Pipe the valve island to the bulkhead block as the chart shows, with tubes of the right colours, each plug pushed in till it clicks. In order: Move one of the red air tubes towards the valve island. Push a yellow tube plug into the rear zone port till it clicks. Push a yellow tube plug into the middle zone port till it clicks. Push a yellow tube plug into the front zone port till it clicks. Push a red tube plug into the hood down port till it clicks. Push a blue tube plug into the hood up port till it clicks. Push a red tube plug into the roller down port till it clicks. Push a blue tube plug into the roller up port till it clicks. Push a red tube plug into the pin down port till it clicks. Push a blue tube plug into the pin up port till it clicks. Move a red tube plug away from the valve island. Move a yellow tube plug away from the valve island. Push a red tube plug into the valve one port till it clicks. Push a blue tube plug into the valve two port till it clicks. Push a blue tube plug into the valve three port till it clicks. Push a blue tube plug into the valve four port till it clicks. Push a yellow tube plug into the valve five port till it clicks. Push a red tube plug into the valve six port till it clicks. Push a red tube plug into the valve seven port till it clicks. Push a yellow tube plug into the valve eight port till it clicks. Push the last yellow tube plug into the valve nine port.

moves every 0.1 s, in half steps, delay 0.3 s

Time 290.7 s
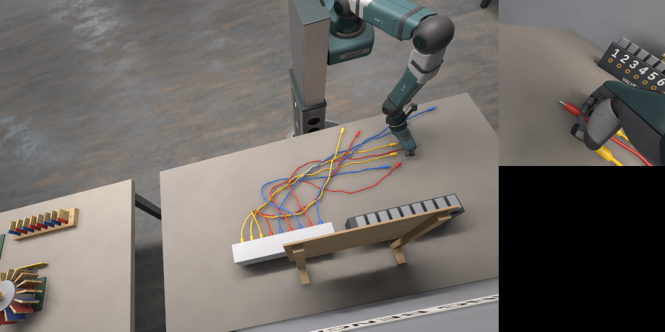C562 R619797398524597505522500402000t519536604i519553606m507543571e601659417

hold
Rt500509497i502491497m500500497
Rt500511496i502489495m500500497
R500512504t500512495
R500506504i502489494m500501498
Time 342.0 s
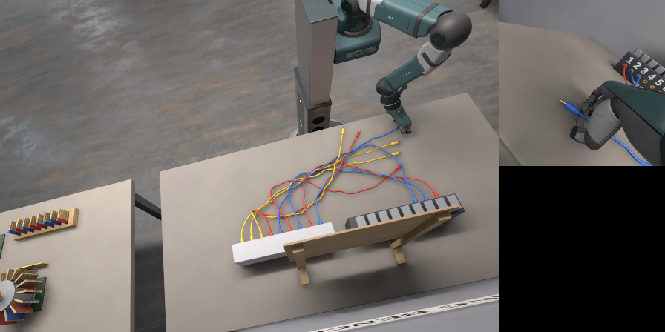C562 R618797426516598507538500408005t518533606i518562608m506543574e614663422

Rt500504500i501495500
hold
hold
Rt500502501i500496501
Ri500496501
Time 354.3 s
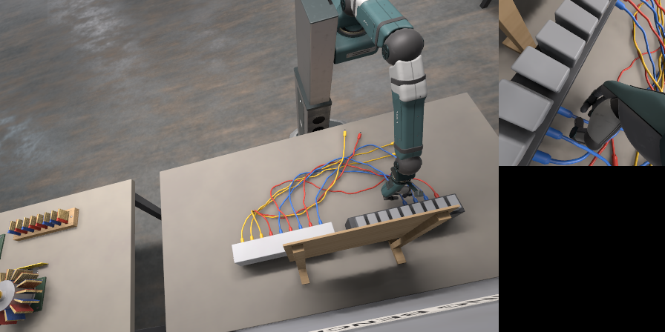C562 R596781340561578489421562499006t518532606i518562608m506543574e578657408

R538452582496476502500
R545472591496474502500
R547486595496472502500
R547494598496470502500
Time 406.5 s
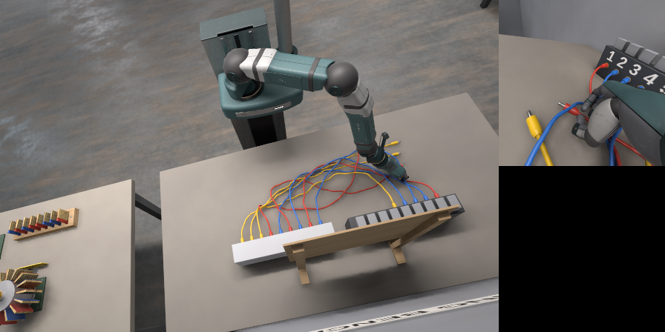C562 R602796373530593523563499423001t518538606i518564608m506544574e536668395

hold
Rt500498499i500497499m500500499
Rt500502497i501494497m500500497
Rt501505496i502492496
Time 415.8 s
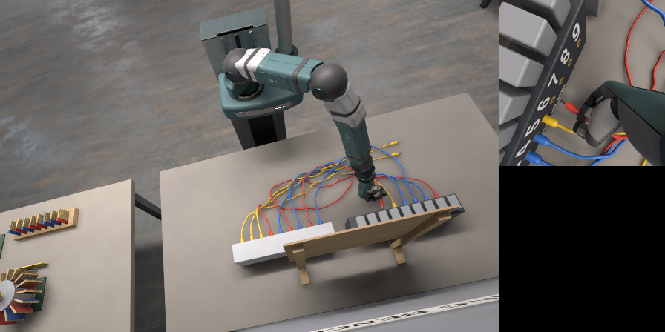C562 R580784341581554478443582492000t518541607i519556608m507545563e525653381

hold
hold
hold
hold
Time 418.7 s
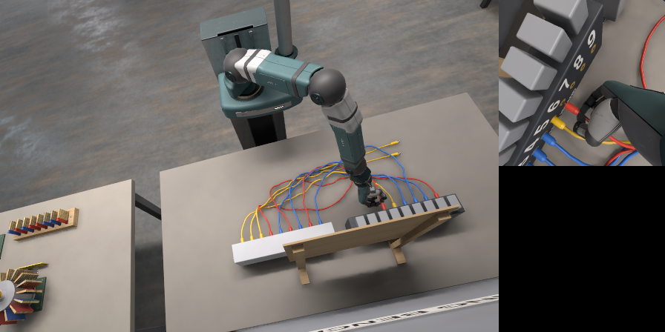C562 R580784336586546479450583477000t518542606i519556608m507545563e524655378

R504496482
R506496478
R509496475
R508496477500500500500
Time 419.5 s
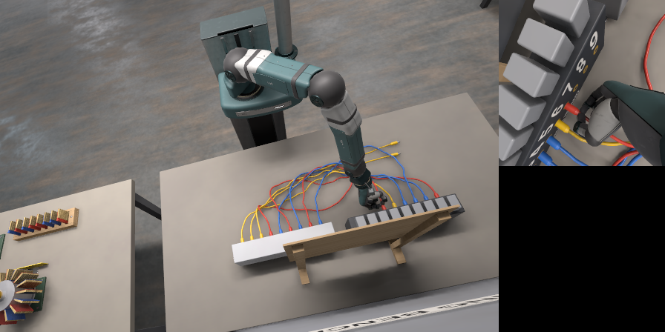C562 R581784334587544476451584477000t518542606i519556607m507545563e523657377

R506496494
R504498503500500496500
R502500508t503519486
R502500508
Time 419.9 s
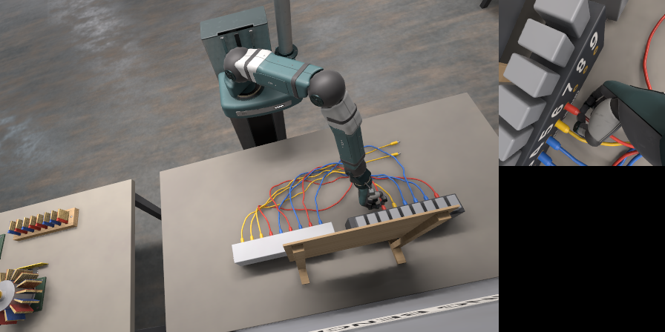C562 R580784334587544476451584477000t518542606i519556607m507545563e523657377

R501500506
R501500506t503519487
Rt502515490i503486491m500500499
R500500504t502516489i503485490
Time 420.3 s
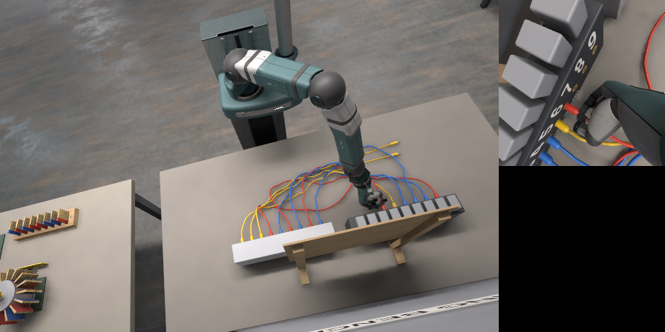C562 R581784334587542476453585477000t518542606i519556608m507545563e523656377

Rt503518487i504483489
Rt503519486i504482488
Rm500500501
R495500503t503518487i504483489
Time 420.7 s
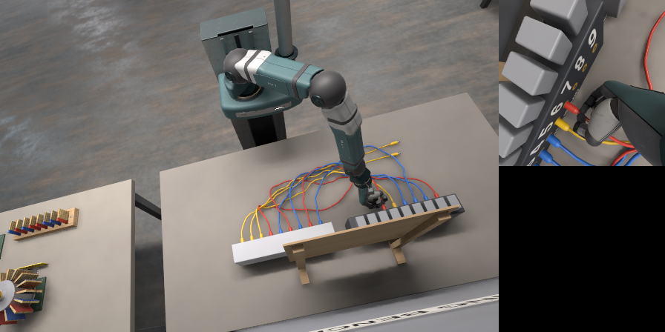C562 R581784335587542476453585477000t518541607i519556608m507545562e524656378

Rt502511492i503489493m500499504
Rt500498498i500500498m500498507
R495500503t500491500i499505500m500499507
Rt500491500i499506500
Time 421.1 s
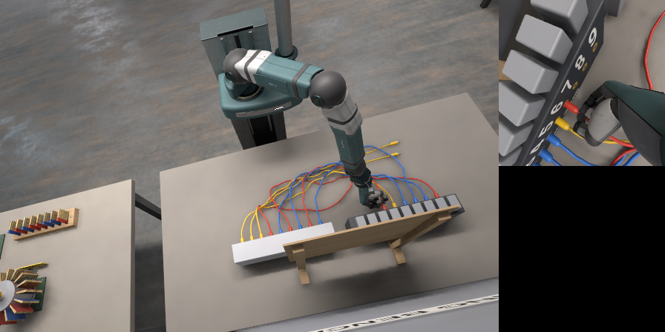C562 R581784335587542476453585477000t518542606i519556608m507545563e524656378

Rt499491501i499506501m500500502
Rt500496500i500502500m500500502
Rt500499500m500500502
R497498499t500501500i500499500m500500502
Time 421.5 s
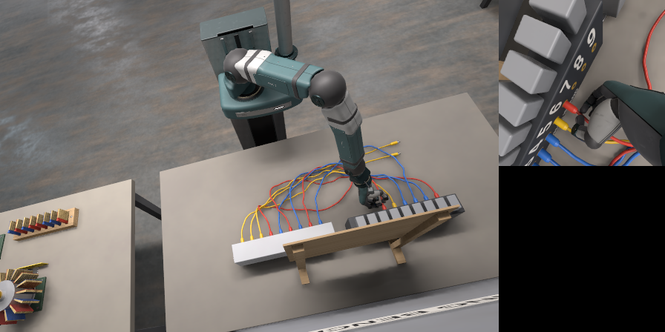C562 R581784335587542476453585477002t518535606i518560607m507543570e524656378

R489490504m500500503
R477478508t500501500
R470460512496496502500
R467444516493490504500
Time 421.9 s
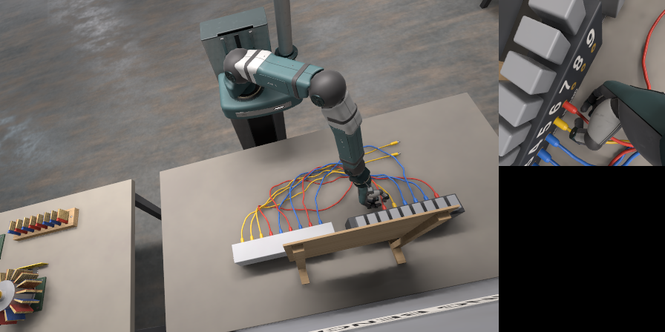C562 R581784335587542476453585477007t518531606i518562608m507543572e524656378

R474428519489480508500
R486424519485472510500
R493440524485470510500
R497460529485468510500
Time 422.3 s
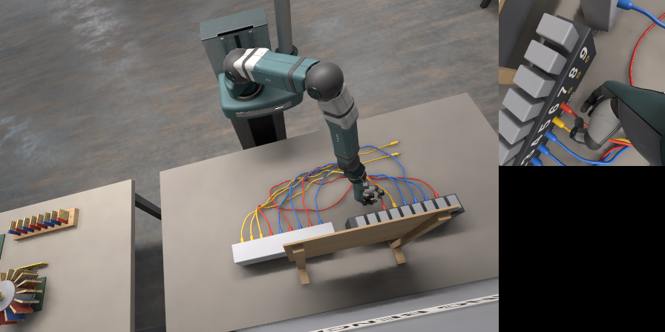C562 R575776338587543478452584473006t518532606i518562608m507543574e521647379

R500474530483468511500
R498482530485468510500
R497486531485468510500
R498492533485468510500
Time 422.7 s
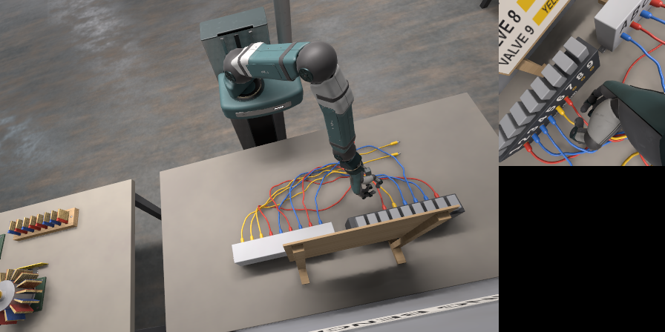C562 R572763343587548492454576454006t518532606i518562608m507543574e517634383

R499494532485466510500
R498496533483466511500
R498496533484468509500
R499498535484468509500
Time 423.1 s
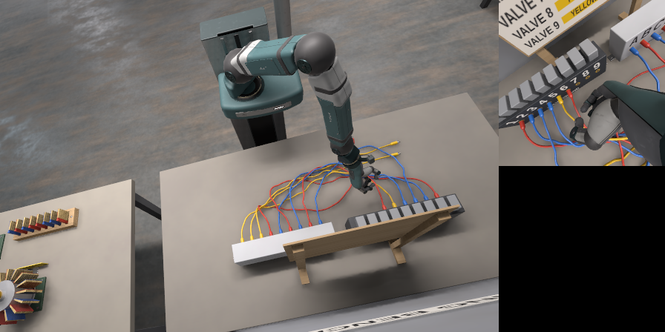C562 R571760350583555506461566436006t518532606i518562608m507543574e516631385

R499500535484468509500
R498500533485468510500
R498500533485468510500
R498502533484468509500
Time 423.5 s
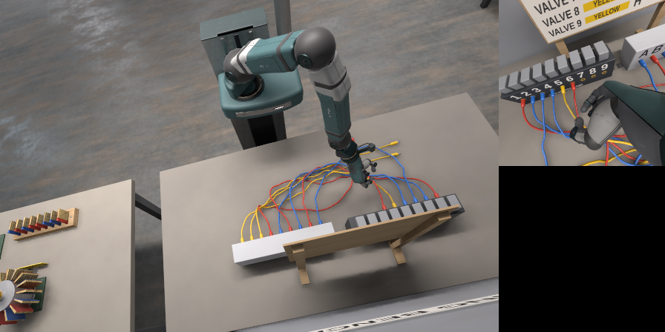C562 R570760358575563519474555420006t518532606i518562608m507543574e516629388

R498502533484468509500
R499502532484468509500
R498502530484468509500
R498502530484468509500
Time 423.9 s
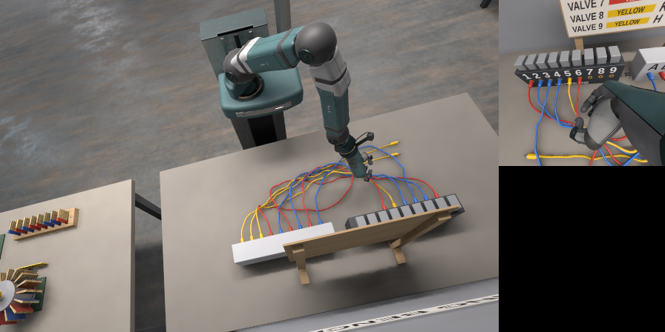C562 R569761365565571528491543410006t518532606i518562608m507543574e517628390

R499502532484468509500
R499502532484466509500
R498502530484468509500
R498502530484468509500
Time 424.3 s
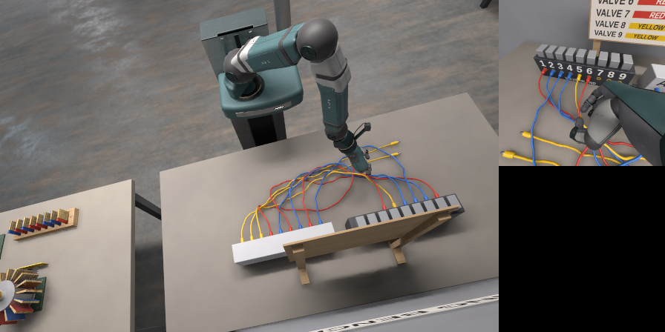C562 R568761371552579533511532406006t518532606i518562608m507543574e518627392

R498504530484468509500
R498504530483466507500
R498504530483466507500
R498502530483468507500
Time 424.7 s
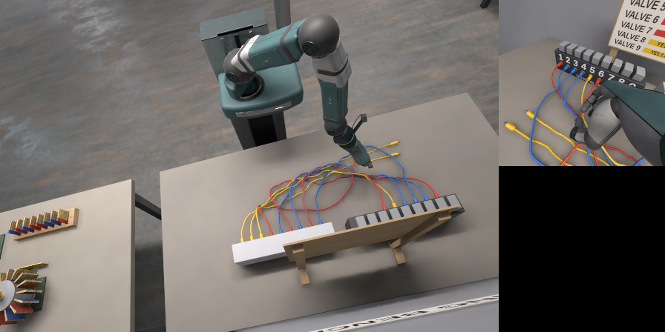C562 R567762378539586534532522408006t518532606i518562608m507543574e519626395

R498502530483468507500
R498504530483468507500
R498504530483468507500
R498504530483468507500
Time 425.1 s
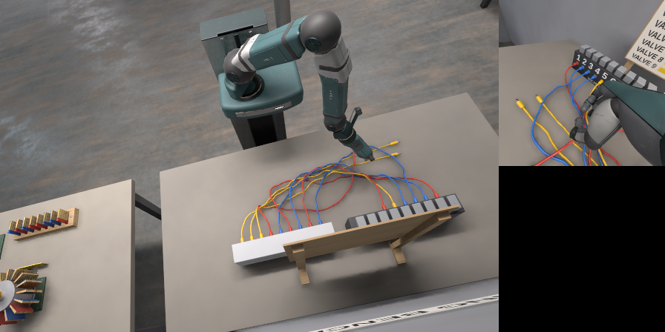C562 R566763384525592530553513416006t518532606i518562608m507543574e520626398

R498504530483468507500
R498504530483468507500
R498504530482468505500
R500504530482468505500
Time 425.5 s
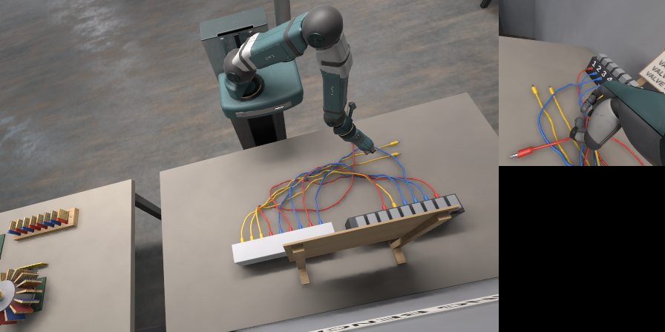C562 R566764390514596522571506430006t518532606i518562608m507543574e522626401

R498504530482468505500
R498504530482468505500
R498504530482468505500
R497504529482468505500
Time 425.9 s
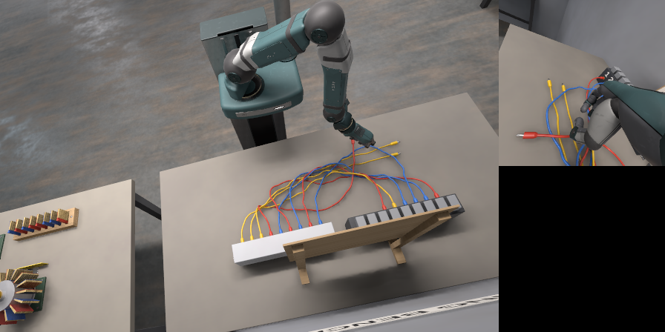C562 R565765395506599512586501449006t518532606i518562608m507543574e524626405

R498504530482468505500
R500504525484472504500
R500502516492484502500
hold
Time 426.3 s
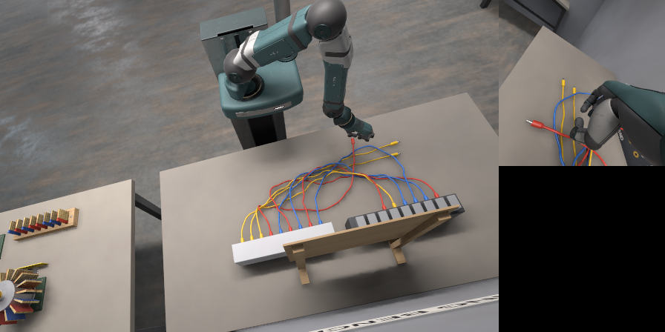C562 R564766401500600499596499471006t518532606i518562608m507543574e525626409

hold
R499500507496492500500
R501502513491484500500
R501502513492486502500
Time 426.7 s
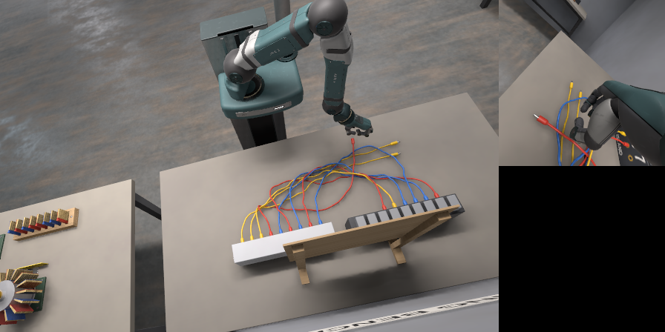C562 R564767404499600492599500484006t518532606i518562608m507543574e526627411

R499502510495490503500
hold
hold
hold
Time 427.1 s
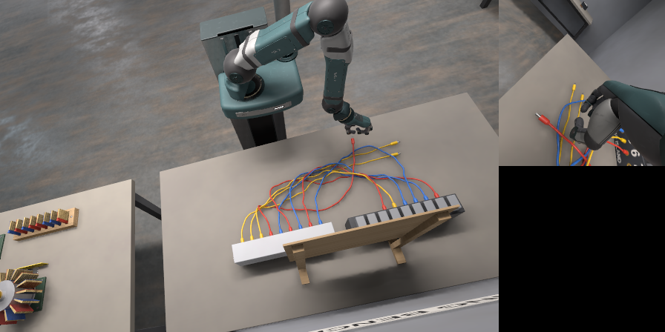C562 R564767406499599487600500492006t518532606i518562608m507543574e527627413

R500516500499498498500
R502536499497498499500
R501554497497496499500
R501566497497496499500
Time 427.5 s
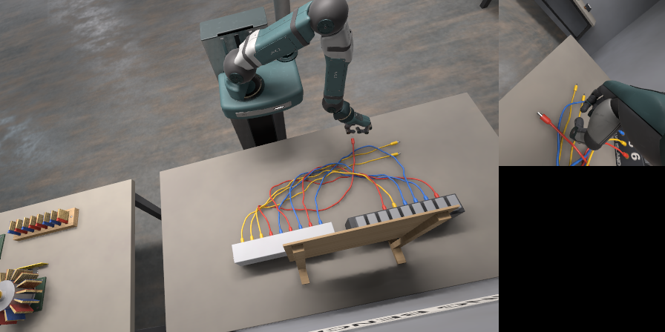C562 R564767406499599486600501494006t518532606i518562608m507543574e527627413

R499570498
R500566500498498501500
R500558500
R498548501
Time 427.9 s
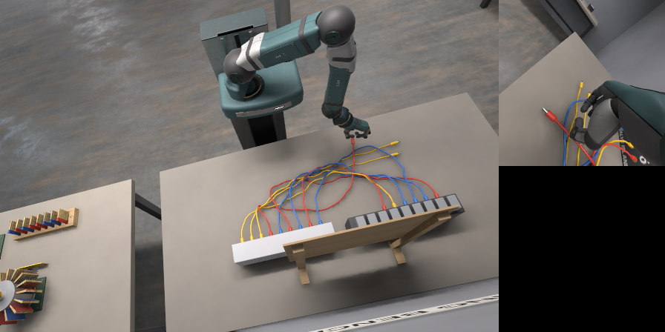C562 R564778406500599484600500497006t518532606i518562608m507543574e533637412

R498538501
R498530501
R500522500
R500514500
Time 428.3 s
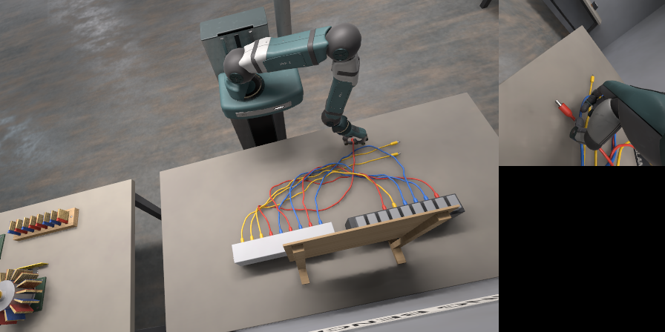C562 R564791406499599484600501498006t518532606i518562608m507543574e538650411

R500510500
R500508500
hold
hold
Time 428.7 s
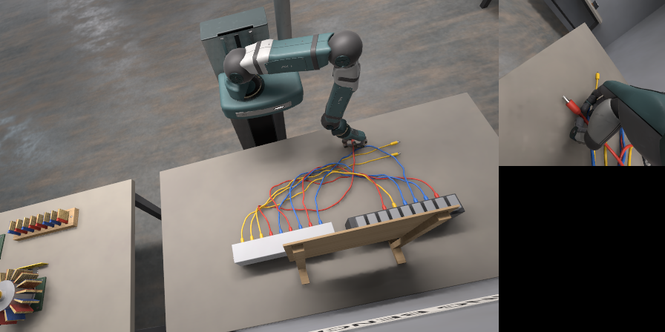C562 R564796406499599484600500498006t518532606i518562608m507543574e539655410

Rt500504500i500496501
hold
Rt500504500
Ri501496501
Rt500502500i501496501
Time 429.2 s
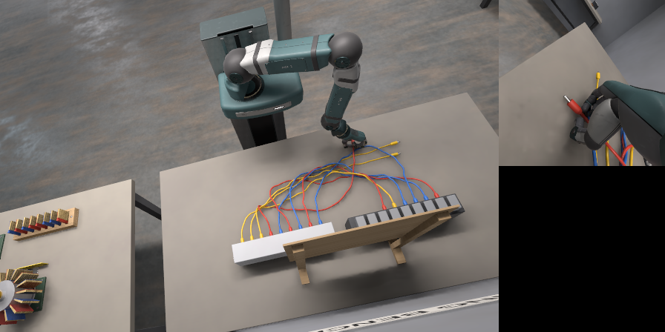C562 R564797406500599484600500498004t518533606i518561607m507543574e539656410

Ri501496501
R496506500t500497500i500495500
hold
Ri500495500
